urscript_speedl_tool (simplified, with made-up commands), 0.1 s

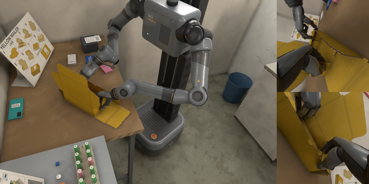R -287 869 908, -53 85 3, -40 -22 -89, 44, tips 15 21 126, 27 81 127, 6 82 125, -13 40 63. L -171 911 742, -40 85 -33, 76 11 -64, 0, tips 15 -40 122, 24 -54 125, 6 -54 124, -13 -54 120. Base. Camera 1743, 4 72 69, 100 -5 0

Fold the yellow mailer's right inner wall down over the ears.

right: speedl(in_tool([-0.001, -0.014, 0.014, 0.39, -0.45, -0.16]), a=5)
right: rq_move(130)
right: set_thumb([0.010, -0.001, -0.010])
right: set_index([0.001, -0.012, -0.008])
right: set_middle([0.000, 0.010, -0.003])
right: set_ring([0.000, 0.000, 0.000])
left: speedl(in_tool([0.000, 0.000, 0.000, 0.00, 0.00, 0.00]), a=5)
left: rq_move(255)
left: set_thumb([0.000, 0.000, 0.000])
left: set_index([0.000, 0.000, 0.000])
left: set_middle([0.000, 0.000, 0.000])
left: set_ring([0.000, 0.000, 0.000])
set_base([0.000, 0.000, 0.00])
